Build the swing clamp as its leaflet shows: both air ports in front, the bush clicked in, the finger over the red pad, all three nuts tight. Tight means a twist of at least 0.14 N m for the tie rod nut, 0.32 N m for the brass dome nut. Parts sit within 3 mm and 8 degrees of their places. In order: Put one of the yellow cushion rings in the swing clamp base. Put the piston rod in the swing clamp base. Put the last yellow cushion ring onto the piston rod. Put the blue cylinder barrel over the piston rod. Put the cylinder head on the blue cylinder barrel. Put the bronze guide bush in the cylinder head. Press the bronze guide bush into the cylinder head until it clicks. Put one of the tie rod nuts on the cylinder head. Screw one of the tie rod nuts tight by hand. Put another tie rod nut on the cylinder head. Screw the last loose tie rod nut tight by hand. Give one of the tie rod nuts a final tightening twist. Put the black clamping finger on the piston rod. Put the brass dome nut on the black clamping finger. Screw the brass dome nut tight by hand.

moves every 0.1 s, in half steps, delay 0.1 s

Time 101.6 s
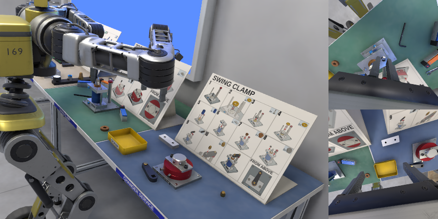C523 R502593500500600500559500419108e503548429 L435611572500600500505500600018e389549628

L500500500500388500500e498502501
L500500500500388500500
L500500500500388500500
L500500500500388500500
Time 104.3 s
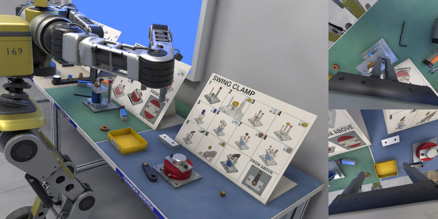C523 R502593501500600500559500419108e503548429 L434613572500600500530500596012e390549628

L500500497499610498500
L500500497500610500500e503492500
L500500497498610501500
L500500497498608501500
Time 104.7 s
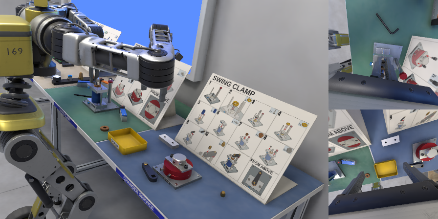C523 R502593501500600500559500419108e503548429 L434613572500600501590499545012e390548628

L500500497500608500500e503492500
L500500497500610500500
L499500498498610501500
L499500498498608501500
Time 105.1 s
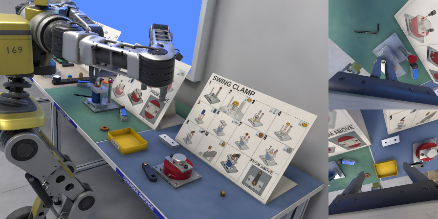C523 R502593501500600500559500419108e503547429 L435613572500600501594500466012e390546628

L499500498500608500500e500488500
L499500498500610500500
L499500498500610500500
L499500498500610500500
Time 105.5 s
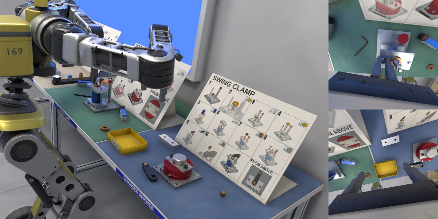C523 R502593500500600500559500419108e503548429 L435613572501600500541500409012e390545628

L499500498501610502500
L499500498501608502500e506490498
L499500498500600500500
L500500500500564500500
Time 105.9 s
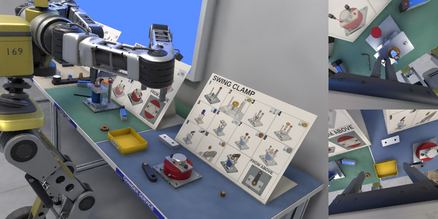C523 R502593501500600500559500419108e503548429 L435613572500600500463500407012e390544627

L500500500500524500500
hold
hold
L500500500500500500510
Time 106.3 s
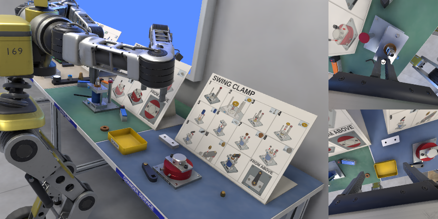C523 R502593501500600500559500419108e503548429 L435613572500600500438500422012e390544627

L500500500500500500506
L500498500500498500500
L500492500500484500500
L500484500500466500500
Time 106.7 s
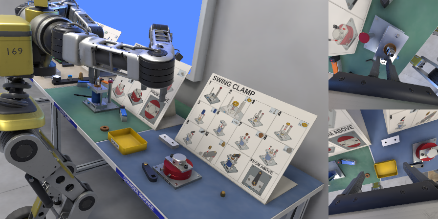C523 R502593501500600500559500419108e503548429 L435613572500600500438500421018e390544627

L500488500500434500500
L500496500500404500500e500496500
L500500500500390500500
L500500500500388500500
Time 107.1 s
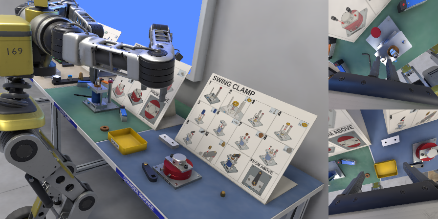C523 R502593501500600500559500419108e503548429 L435611572501600500480500402018e390543627

L500500500500388500500
L500500500500388500500e500504500
L500500500500388500500
L500500500500390500500
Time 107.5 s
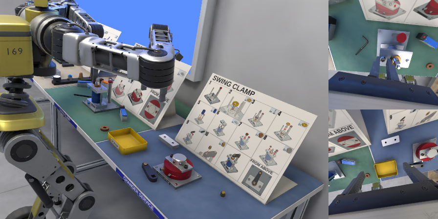C523 R502593501500600500559500419108e503548429 L435611572500600500558500419018e390544627

L500500500499388498500e497498502
L500500500499388498500
L500500500500388500500
L498502501498388501500
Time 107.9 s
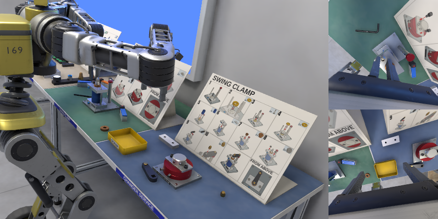C523 R502593501500600500559500419108e503547429 L435611572501600500599499488018e390544628

L500500500500388500500e497502502
L500500500500388500500
L502498499500388500500
L500498500500388500500
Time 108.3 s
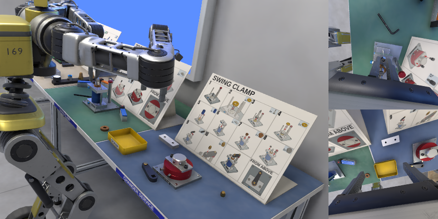C523 R502593500500600500559500419108e503548429 L435611572500600500576500565018e390546628

L500500500500388500500e500502500
L500500500500388500500
L500500500500388500500
L500502500500388500500
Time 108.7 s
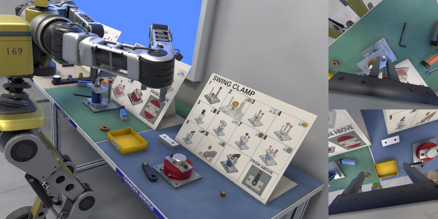C523 R502593501500600500559500419108e503548429 L435611572500600500504500600018e390546628

L500500500500390500500e500502500
L500500500500390500500
L500500500500388500500
L500502500500392500500e502506499
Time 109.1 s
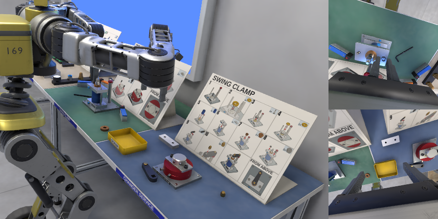C523 R502593501500600500559500419108e503548429 L435611572500600500430500571018e389548628

L500508500500418500500
L499516498500448500500
L500512500500476500500
L500506500
